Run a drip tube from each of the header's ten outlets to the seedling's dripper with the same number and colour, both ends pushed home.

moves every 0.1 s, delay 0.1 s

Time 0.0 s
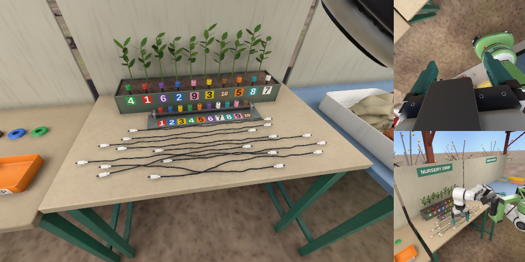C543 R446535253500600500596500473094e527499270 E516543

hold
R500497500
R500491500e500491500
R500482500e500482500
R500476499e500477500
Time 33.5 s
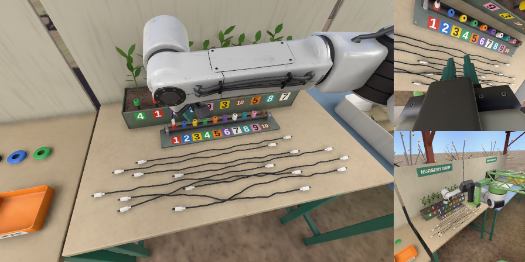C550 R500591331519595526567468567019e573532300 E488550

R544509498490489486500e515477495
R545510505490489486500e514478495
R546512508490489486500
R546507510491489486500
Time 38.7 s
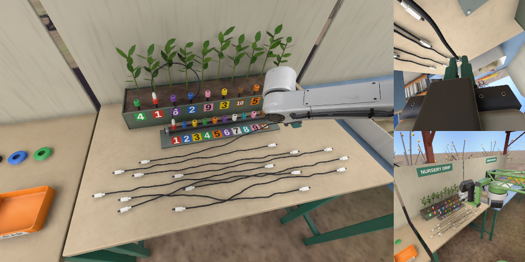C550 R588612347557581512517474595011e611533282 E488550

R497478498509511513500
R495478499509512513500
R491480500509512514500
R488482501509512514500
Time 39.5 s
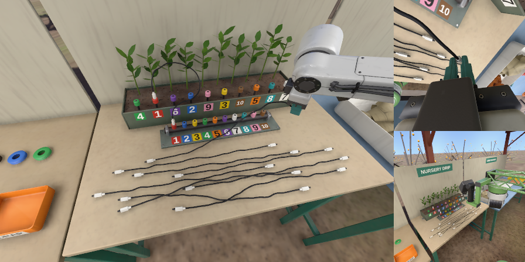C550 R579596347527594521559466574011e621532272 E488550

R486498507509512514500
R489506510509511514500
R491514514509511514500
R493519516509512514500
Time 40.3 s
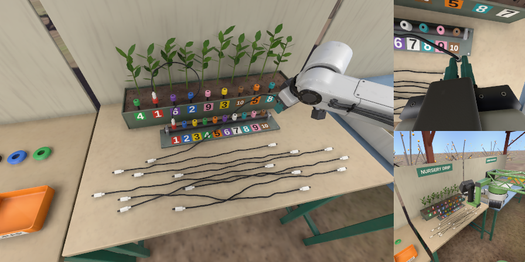C550 R572607358499591542590482541011e623554265 E488550

R495519518509511513500
R495517519509510513500
R495513520507509511500
R495509521506507508500
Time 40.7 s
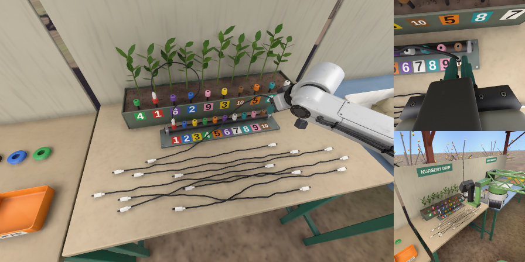C550 R570615366490585552597496525011e620568262 E488550

R496504518504505505500
R497501512502503503500
R498500506
Re500498501
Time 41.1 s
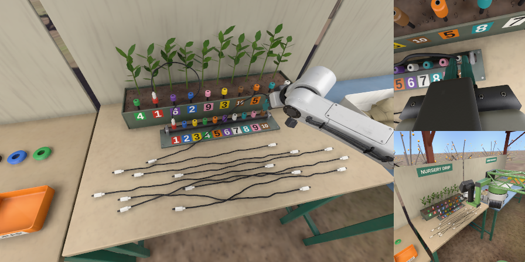C550 R569616372489582556598500520011e617571264 E488550

R501500500501500500500
hold
hold
hold
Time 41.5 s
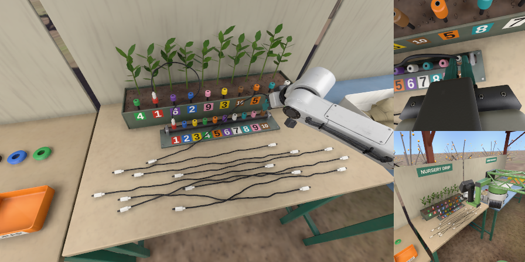C550 R569616372489582556598500520011e617571264 E488550

hold
R500502499501500500500
R500504499502500501500
R500506500
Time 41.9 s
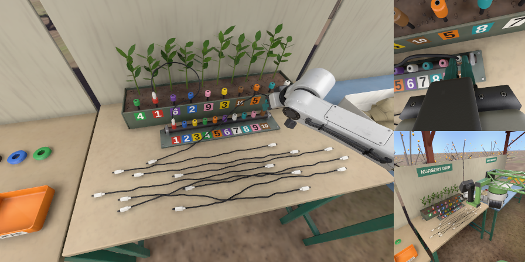C550 R569617372488581558598500520011e617572263 E488550

R500507500500500500500
R499509500
R500510500498500500500
R500515500497500500500
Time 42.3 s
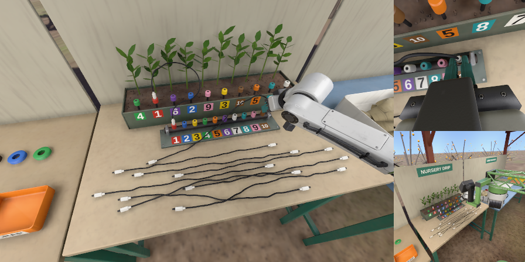C550 R569619372488581558598500520011e616573263 E488550

R500519499496500499500
R500523499e495502504
R500526499495501499500
R500522499
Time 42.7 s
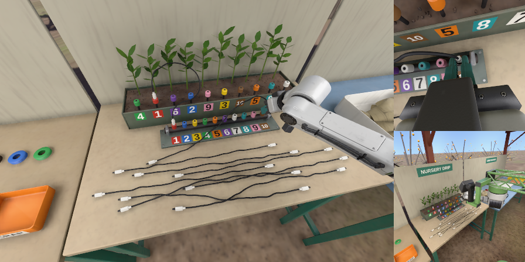C550 R569622373488581558598500520011e616574263 E488550

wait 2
R500520499
R500509499497500499500
R500497500499500500500
R500495500500500500500
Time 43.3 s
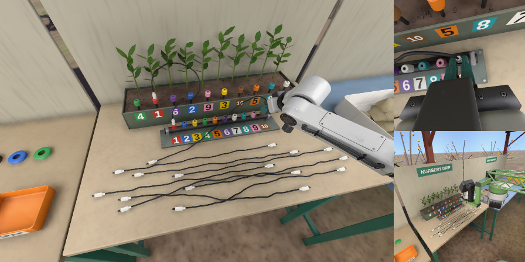C550 R569621372488581558598500520011e616574262 E488550

R500494500
hold
hold
R500494500501500500510
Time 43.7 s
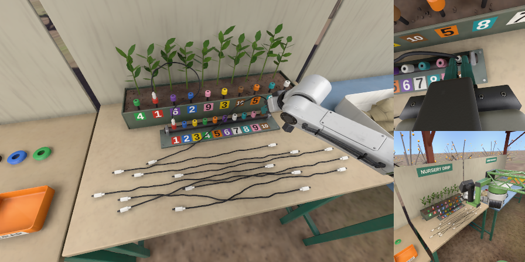C550 R569621372488581557598500520011e616574263 E488550

R500494500501500500508
hold
hold
R500501497
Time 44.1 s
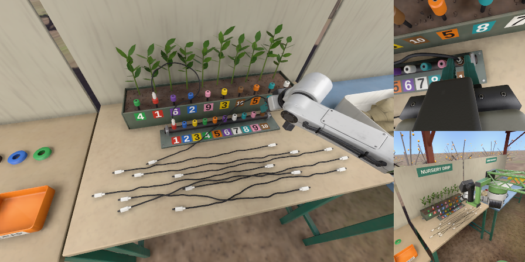C550 R569619372488581558598500520019e616573263 E488550

R501496494
R502487488499501501500
R504477482497503502500e514488492
R505468475494504503500
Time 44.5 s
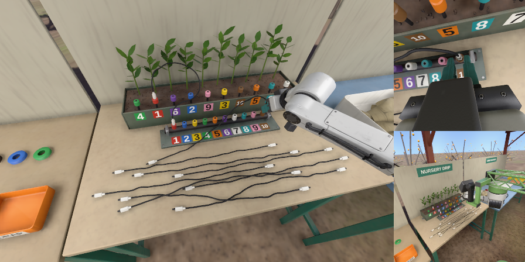C550 R569615369488581557598501519019e620571260 E488550

R505461470491506504500
R501461468489507506500
R495466469488508507500e510478499
R485474471487509507500e504480506
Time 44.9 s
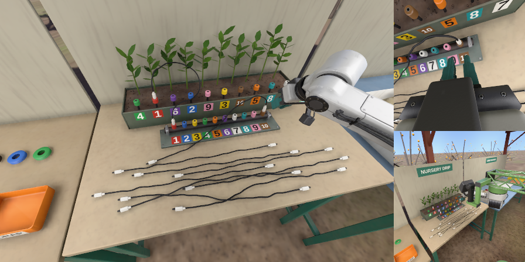C550 R571600357487587548599510510019e626562258 E488550

R474483474486509507500
R465490477485510508500
R461493478485510508500
R460495478485510508500e485496520
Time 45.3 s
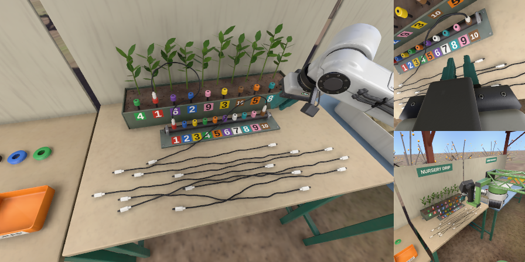C550 R559593346483593532598520493019e622559264 E488550

R460496479485510508500e485497519
R460498482485510508500e482500520
R459502485485510508500e480503520
R459505488485510508500e479504519
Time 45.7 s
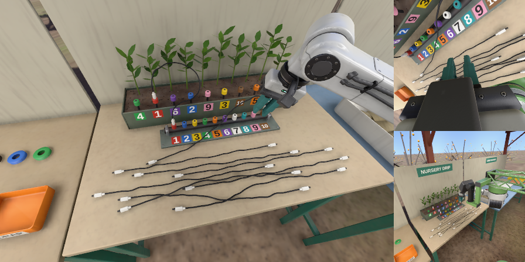C550 R543592338476596515592528473019e615559272 E488550

R459508490485510508500
R458509492486510508500
R458509492486511508500
R458509492486511508500
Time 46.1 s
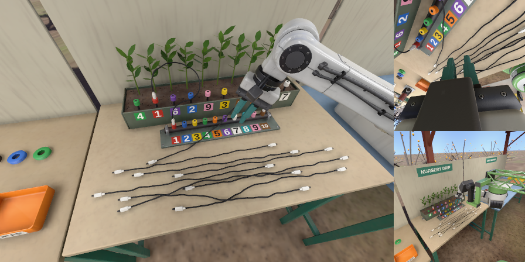C550 R525595334466594499584530454019e605563279 E488550

R458509493485510508500e477511511
R458509493485510508500e477511510
R459509493486510508500e477513508
R460512493486510508500e478517504
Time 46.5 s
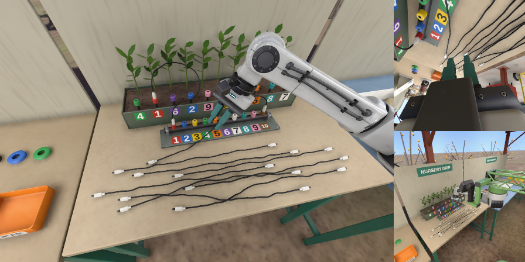C550 R507599331455588485572526436019e595568284 E488550

R462515494486510508500e478519502
R464520495486511508500e479522499
R467524495486511508500e481524495
R469527495486510508500e481524493
